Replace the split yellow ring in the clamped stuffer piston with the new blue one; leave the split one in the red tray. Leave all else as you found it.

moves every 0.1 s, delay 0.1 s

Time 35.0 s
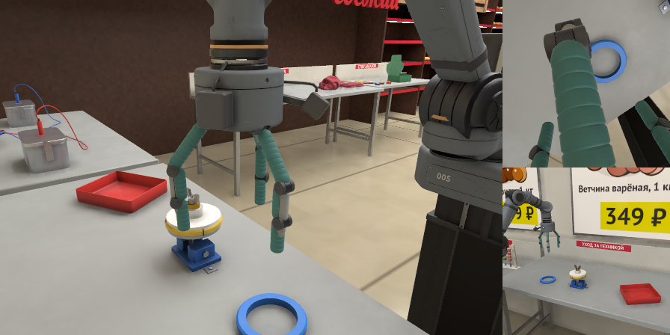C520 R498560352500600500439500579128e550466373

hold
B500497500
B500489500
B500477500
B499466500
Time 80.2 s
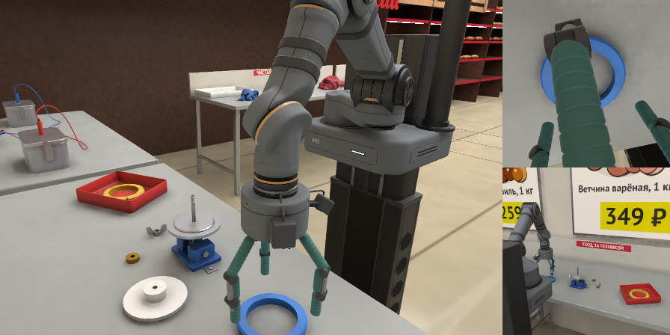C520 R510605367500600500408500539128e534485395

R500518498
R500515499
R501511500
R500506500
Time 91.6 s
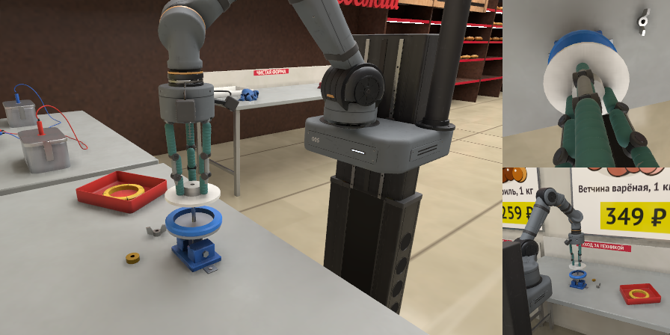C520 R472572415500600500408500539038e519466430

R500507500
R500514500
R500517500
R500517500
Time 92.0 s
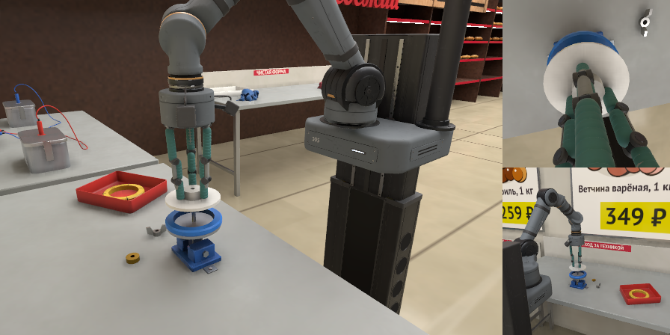C520 R472575415500600500408500539038e518467429

R500516501
R500514501
R500511500
R501508500500500500516
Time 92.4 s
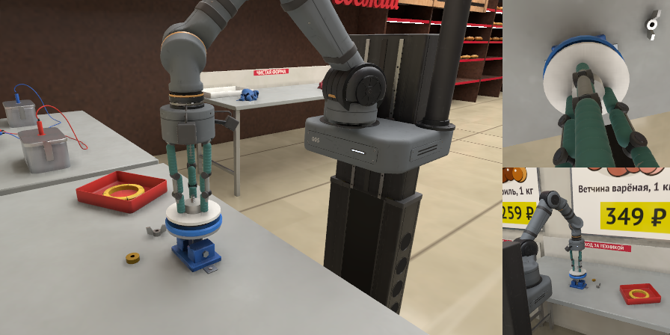C520 R472582415500600500408500539037e514470428

hold
hold
hold
hold
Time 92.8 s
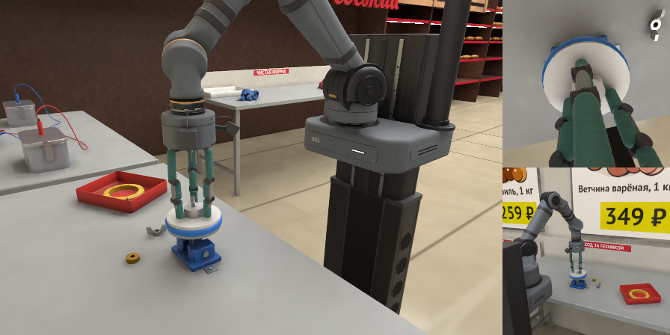C520 R472585415500600500408500539052e513471428

hold
hold
hold
R499489500
R498477500
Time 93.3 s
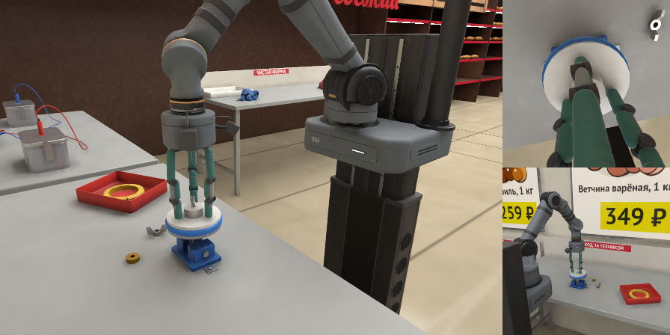C520 R472584415500600500408500539054e513471428

R492469499
R482468498500500500492
R467479495
R454493494500500499500
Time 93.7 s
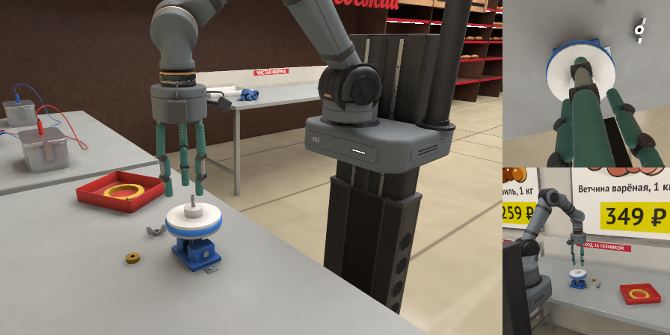C520 R466571414499600500408499539051e516467430

R449508493
R450519493
R460532494
R471544496
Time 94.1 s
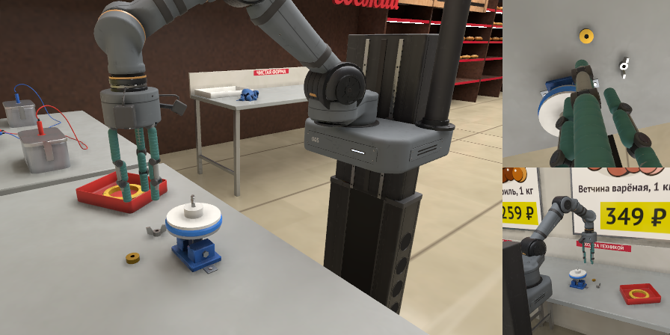C520 R445575411501600501408500539046e498477429

R484551498
R493551499e487530494
R498541499
R500529499
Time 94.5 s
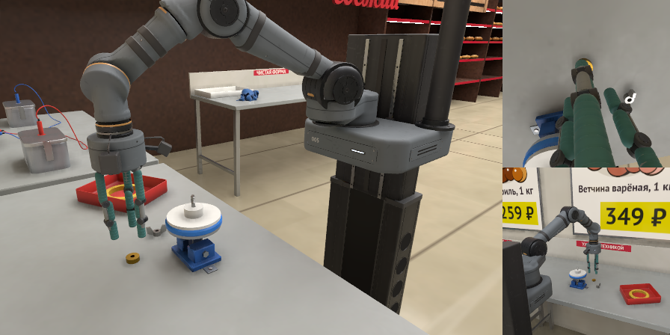C520 R439598411501600501408501539046e486493426

R500515500
hold
R500500500
hold
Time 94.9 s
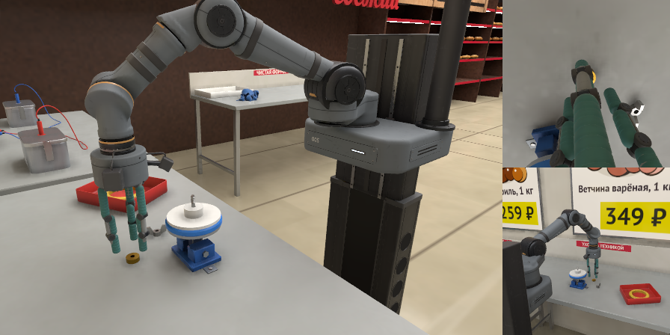C520 R439602411500600500408500539046e485495425

R500502500
R500509500
R500515500
R500517500
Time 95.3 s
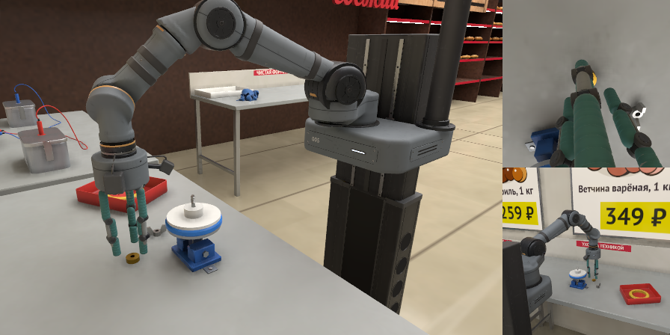C520 R439605411500600500408500539046e485496425

R499515500
R500508500
R500502500
hold
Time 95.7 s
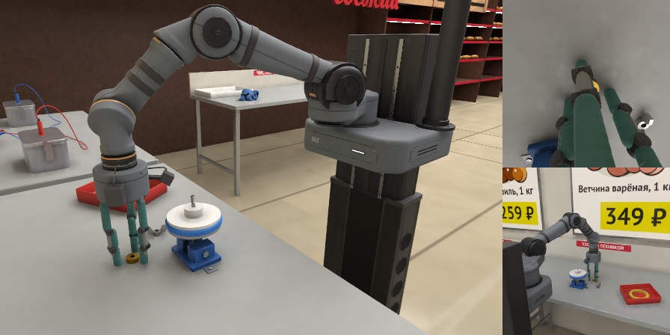C520 R439610411500600500408500539046e484500425

R500500501500500500478
hold
R500500500
hold
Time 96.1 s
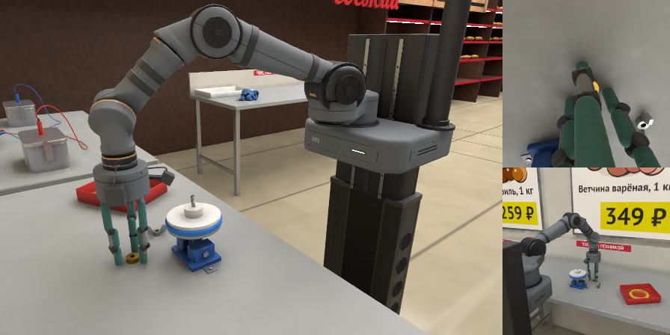C520 R439610411500600500408500539038e484500425

hold
hold
hold
hold
R500488500
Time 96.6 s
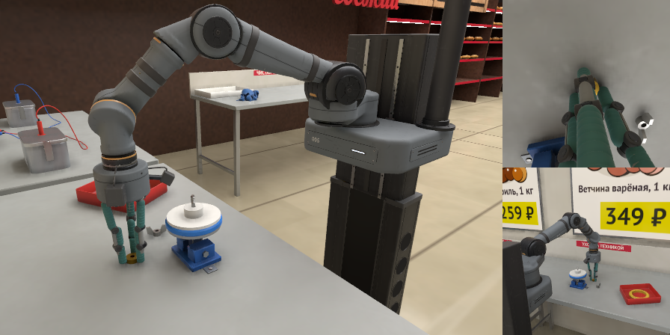C520 R439610411500600500408500539026e484500425

R500475500
R500461500
R501451500
R505447501
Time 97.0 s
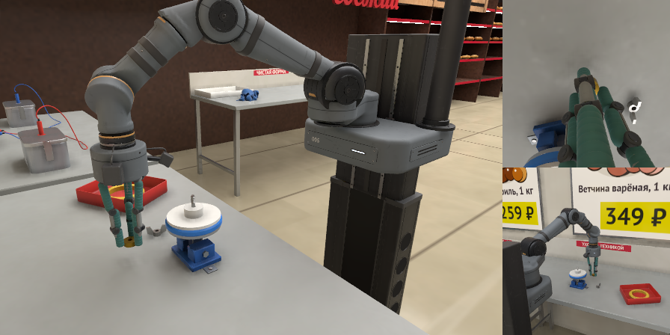C520 R439597411500600500408500539026e486493426

R511448502
R522452503
R533458504
R543470506
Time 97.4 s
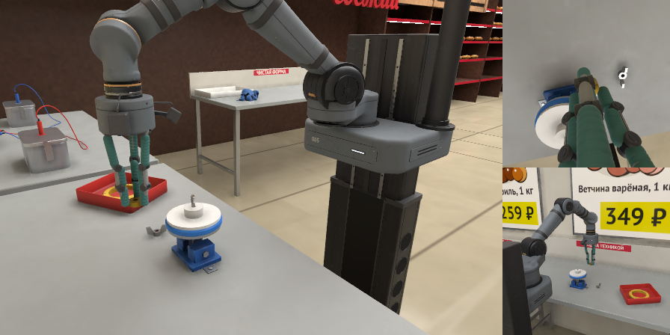C520 R446575412499600500408499539026e496479429

R549481507
R549491506e542481501
R544500506
R530509504
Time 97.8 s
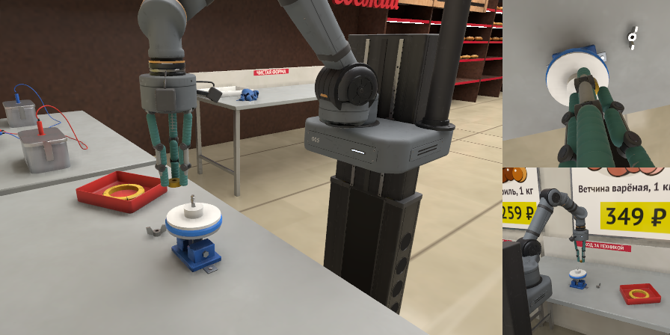C520 R466567414499600499408499539026e514467431

R515514502
R505511501
hold
hold
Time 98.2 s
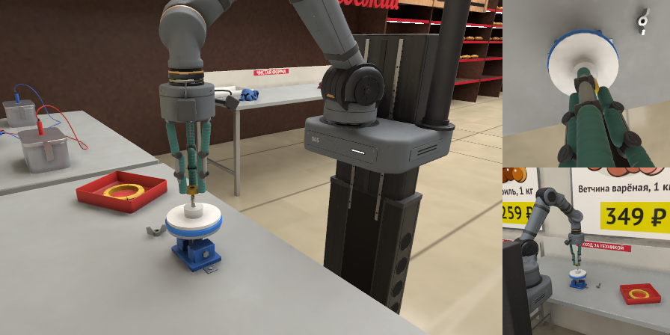C520 R472572415500600500408500539026e519466430

hold
R500503501
R500506501
R500507500
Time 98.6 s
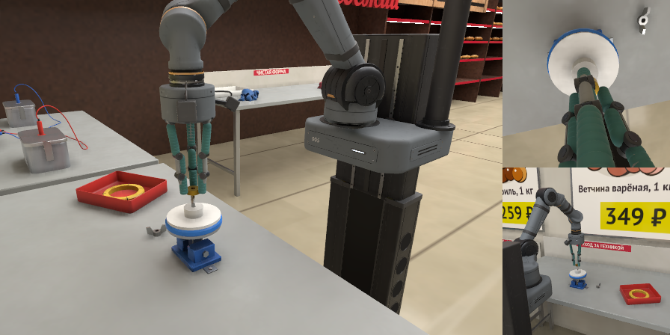C520 R472573415500600500408500539026e519466430

R500506500
hold
hold
hold
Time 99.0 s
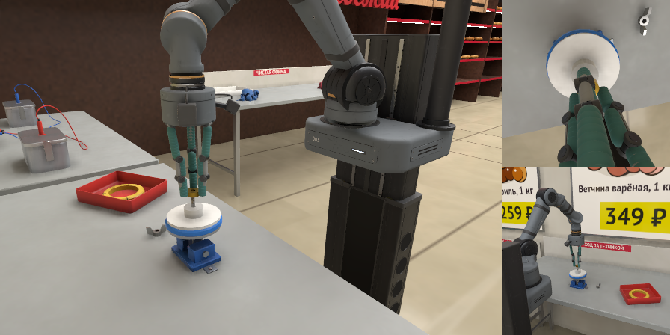C520 R472574415500600500408500539026e518466430

R500498500
R500494500
R500493500
hold
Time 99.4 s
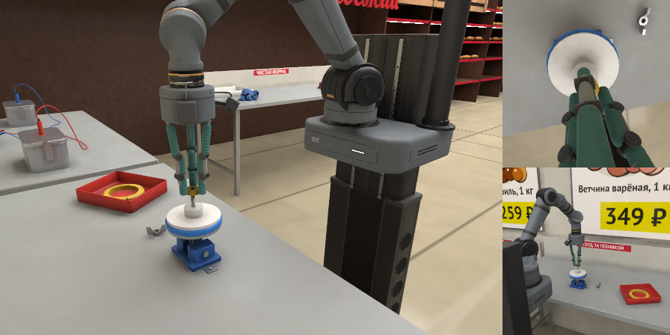C520 R472572415500600500408500539026e519466430

hold
hold
R499503499
R499505499
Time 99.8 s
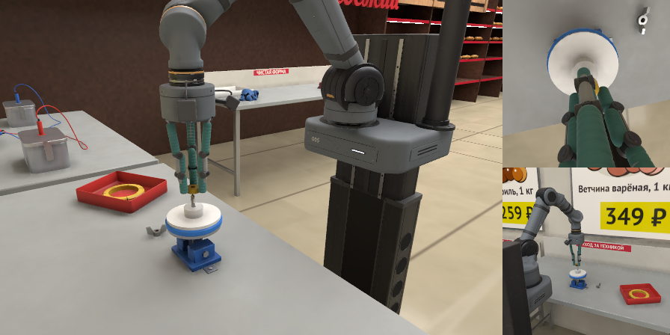C520 R472572415500600500408500539026e519466430

R500506499
R501506500
hold
R500501500
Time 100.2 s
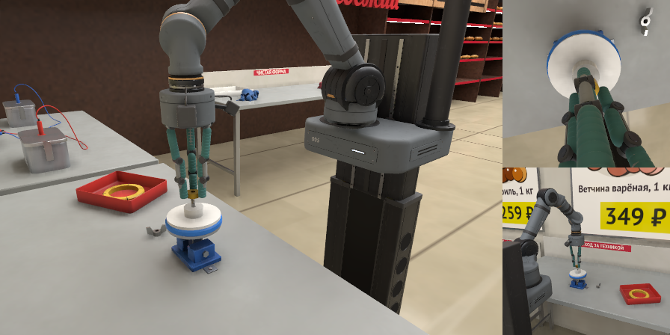C520 R472575415500600500408500539026e518466430

hold
hold
R500507500
R500513500
R500513500
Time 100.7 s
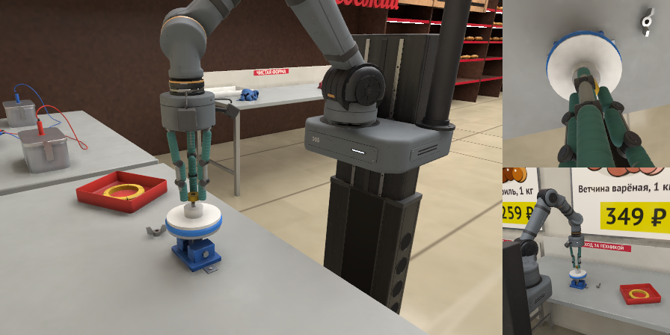C520 R472577415500600500408500539026e517467429

R500509500500500500520
R500506500
hold
hold
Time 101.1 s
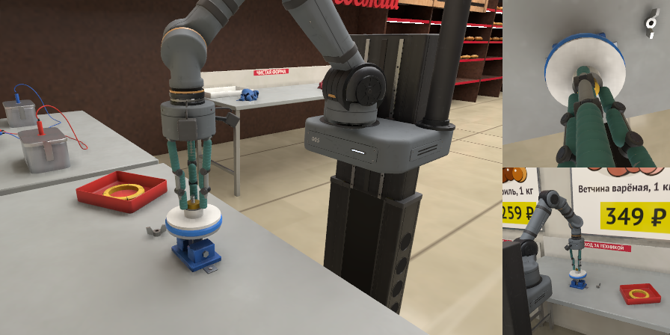C520 R472580415500600500408500539033e516469429

hold
hold
hold
hold
R499490501
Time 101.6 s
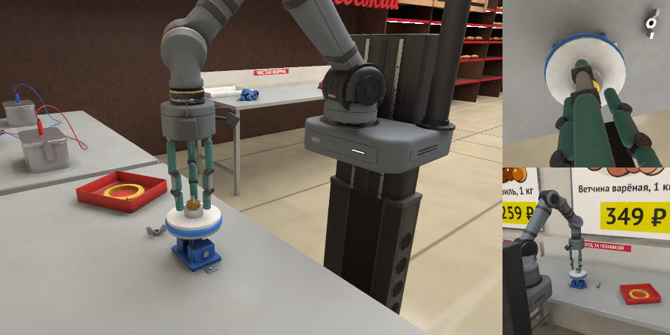C520 R472580415500600500408500539046e516469429

R496480504500500500510
R488476510500498500500
R479479516500496500500
R469489524500495500500
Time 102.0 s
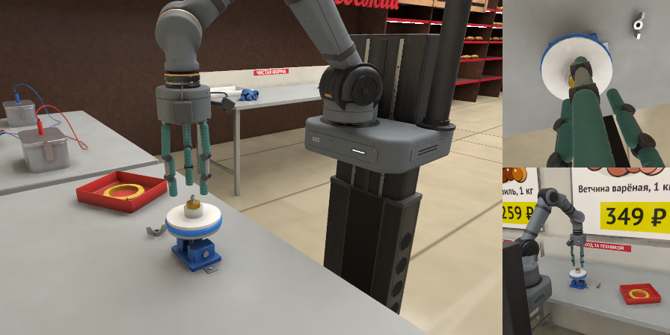C520 R468572418500600500407500537056e517466431

R463500530500495499500
R461511530499494499500
R464521528499493500500
R472532522500493501500
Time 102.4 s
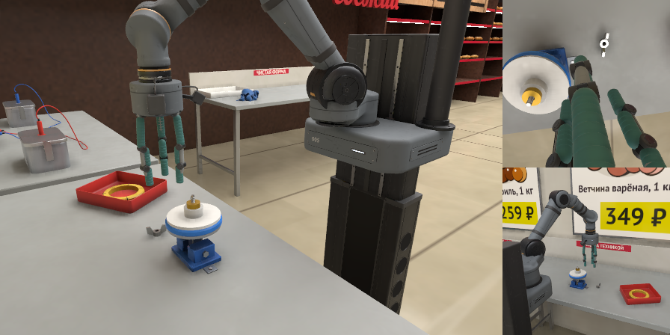C520 R453573431501600500404501529056e505469438

R480541515500493501500
R488547508500494501500
R495547504500495501500
R499537501500495502500e490521497
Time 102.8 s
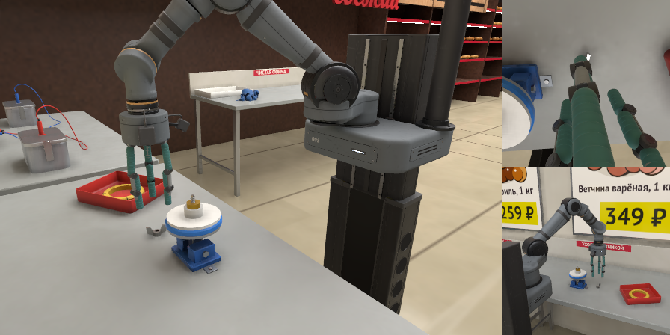C520 R445592437501600500402501519056e491479441

R501525499500496502500
R502513499500497501500
hold
hold
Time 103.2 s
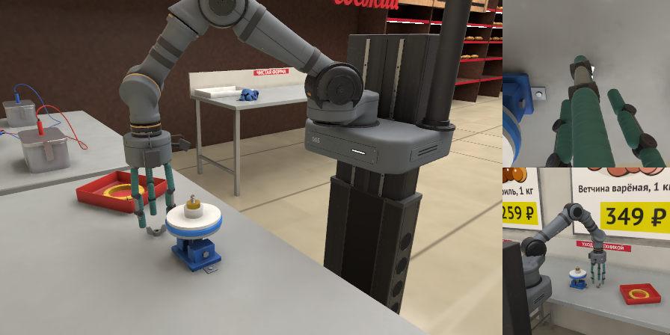C520 R445601437500600500401500514056e487486441

hold
R501509499500501500480
R501518500
R500521500
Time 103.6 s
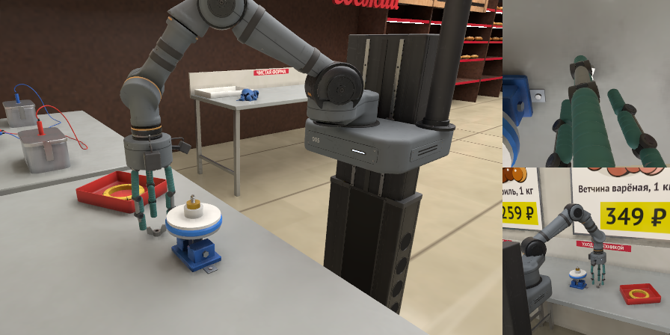C520 R445604437500600500401500514055e487487441

R500517500
R500510500
hold
R500500500
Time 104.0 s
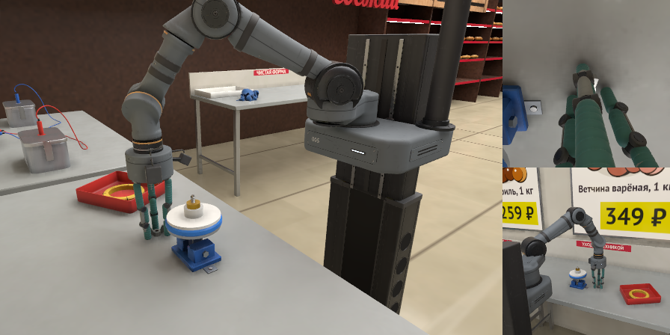C520 R445610437500600500401500515036e484491440

R500500500500500500480
hold
hold
hold
hold
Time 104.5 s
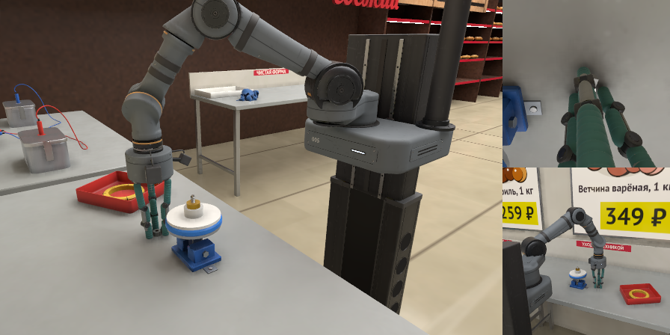C520 R445610437500600500401500515024e484491440

hold
hold
R500500500500500500496
hold
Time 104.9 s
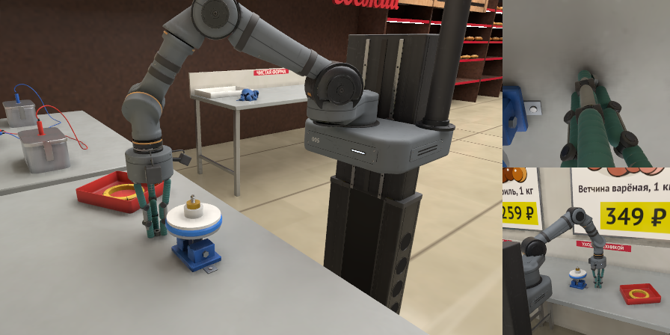C520 R445610437500600500401500515019e484491440

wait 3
R500488500
R500474500
R501460500
R501451500
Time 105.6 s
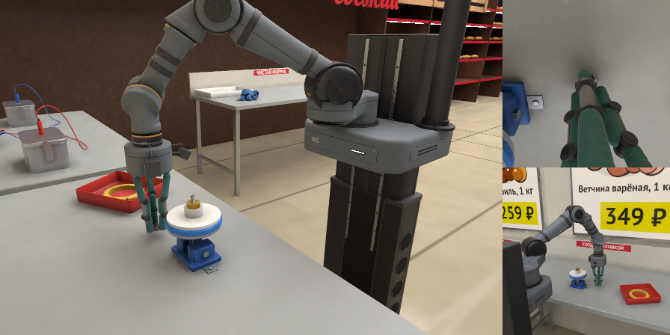C520 R445604437500600500401500515019e486488441

R504447497
R509447493
R518452485
R527459478
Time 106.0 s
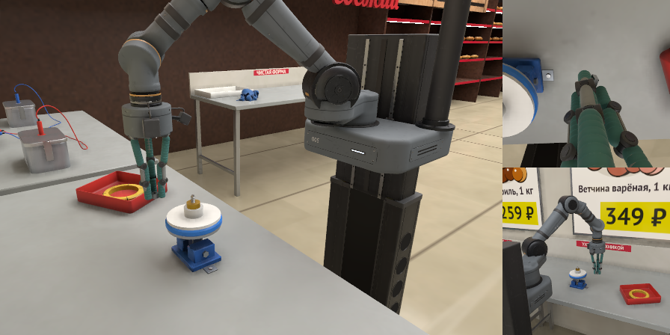C520 R447582435499600500401499515019e496474441

R535471472
R540482468
R539492468
R535500471
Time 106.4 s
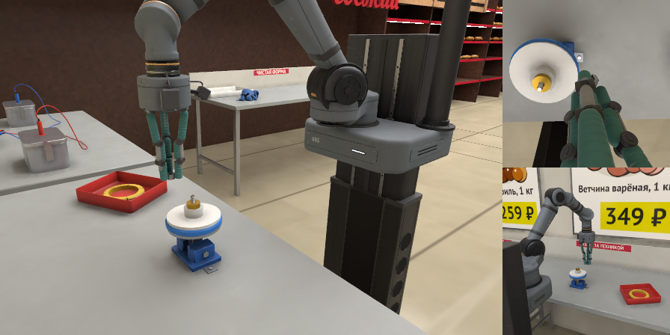C520 R461568424499600500401499515019e512466436

R523509481
R511514490
R503511497
R501504500
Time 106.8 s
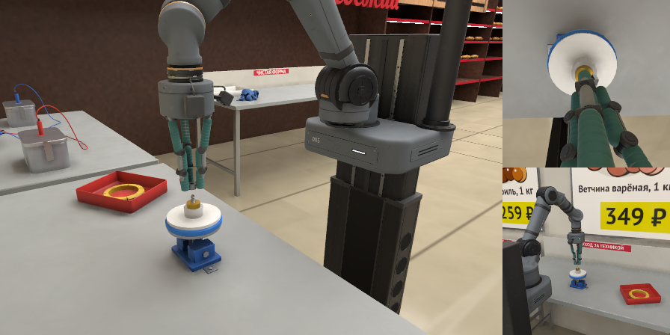C520 R472571415500600500401500515019e518465431

Re503502498
hold
hold
hold
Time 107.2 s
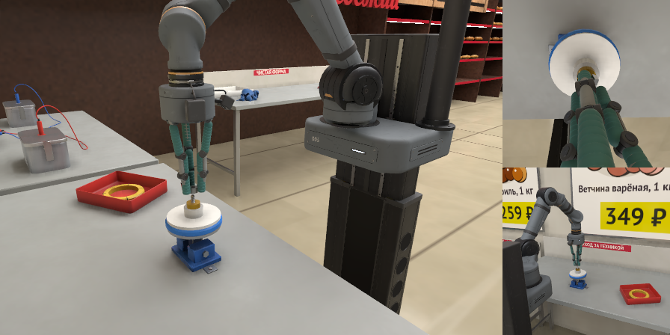C520 R472572415500600499401500515019e518465430

hold
hold
R500502500
R499505500
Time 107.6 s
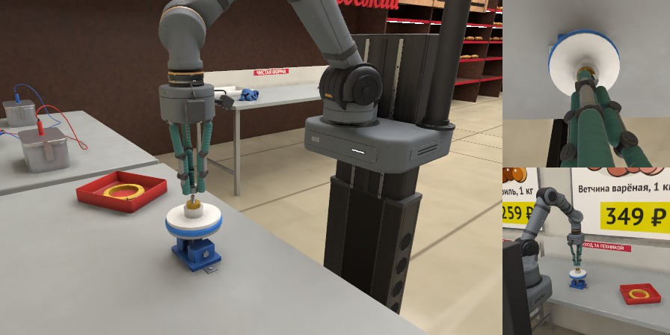C520 R472572415500600500401500515019e519465430

R500506500
R500507500
R500507500
R500507500501502500500
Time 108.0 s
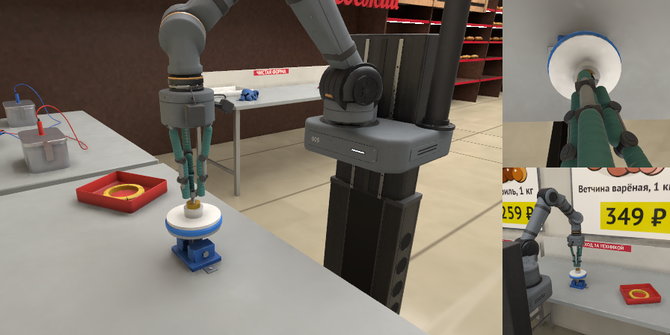C520 R472575415500600500401500515019e517466430

R500505500501511500500
R501502501500523500500
R500501500499538500500
R500501500500549499500
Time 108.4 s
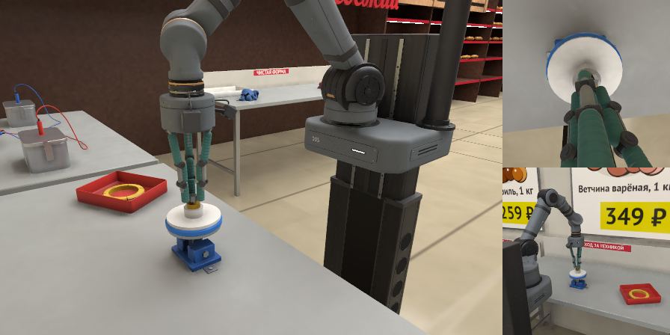C520 R472576415499600500405499532019e517467429

R500500500500553499500
R500500500500554500500
R500500500499554500500
R500500500499552500500
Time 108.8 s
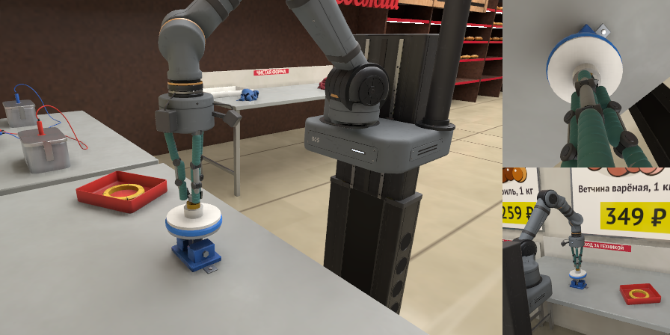C520 R471576415500600501464499593019e518469429

R500500499500544500500
R500500499500533500500
R500500499500519500500
hold
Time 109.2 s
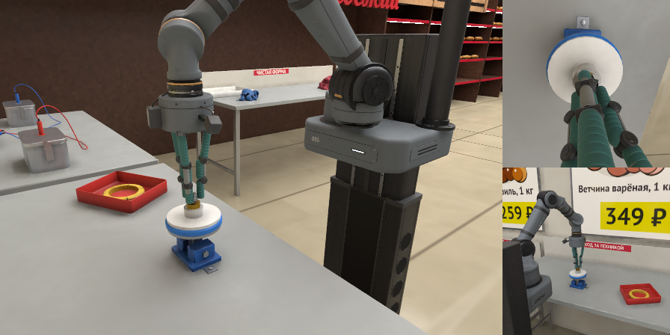C520 R471577415500600500519500598019e518469429

hold
hold
R500500499500500500537
hold
